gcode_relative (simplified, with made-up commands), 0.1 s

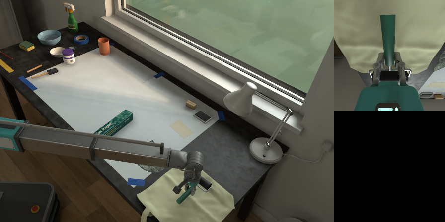R 1069 -159 76, 0 0 -100, -75 66 0, 21. Camera 921 -892 1196, 3 74 -67, 100 0 4

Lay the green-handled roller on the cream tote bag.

G91 G1 X-0.3 Y0.1 Z-10.1 A0.0 B0.0 C0.0 S1.1
